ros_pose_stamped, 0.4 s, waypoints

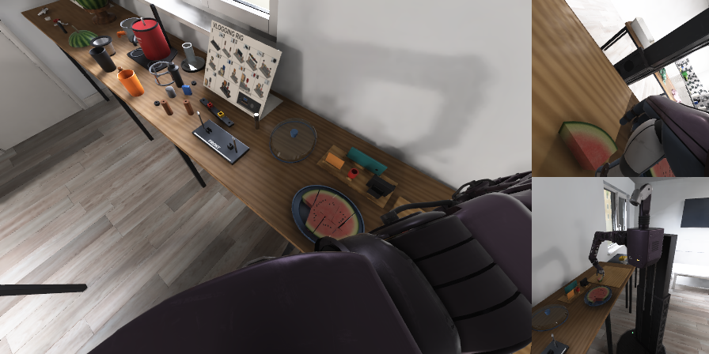R 96 -507 79, 22 10 -97, -44 90 0, 42, tips 13 2 105, 13 76 106, 5 36 62, -8 34 55, -18 33 50. Base. Head -19 61. Camera 111 -25 693, 46 -15 -88, -33 -95 0
pose: {position: {x: 0.0959, y: -0.5072, z: 0.0788}, orientation: {x: -0.223, y: 0.967, z: 0.026, w: 0.118}}
gripper: {position: 0.0419}
thumb: {thumb_x: 0.0128, thumb_y: 0.0018, thumb_z: 0.1048}
index: {index_x: 0.0128, index_y: 0.0764, index_z: 0.1057}
middle: {middle_x: 0.0052, middle_y: 0.0364, middle_z: 0.0622}
ring: {ring_x: -0.0081, ring_y: 0.0341, ring_z: 0.0554}
little: {little_x: -0.0182, little_y: 0.0331, little_z: 0.0500}
base: {forward: 0.0000, left: 0.0000, turn_left: 0.000}
head: {pan: -0.331, tilt: 1.066}

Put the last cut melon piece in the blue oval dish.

pose: {position: {x: 0.0960, y: -0.5065, z: 0.0496}, orientation: {x: -0.227, y: 0.966, z: 0.027, w: 0.118}}
gripper: {position: 0.0418}
thumb: {thumb_x: 0.0127, thumb_y: 0.0023, thumb_z: 0.1048}
index: {index_x: 0.0128, index_y: 0.0759, index_z: 0.1057}
middle: {middle_x: 0.0052, middle_y: 0.0368, middle_z: 0.0622}
ring: {ring_x: -0.0081, ring_y: 0.0336, ring_z: 0.0553}
little: {little_x: -0.0181, little_y: 0.0332, little_z: 0.0499}
base: {forward: -0.0001, left: -0.0001, turn_left: 0.000}
head: {pan: -0.331, tilt: 1.064}
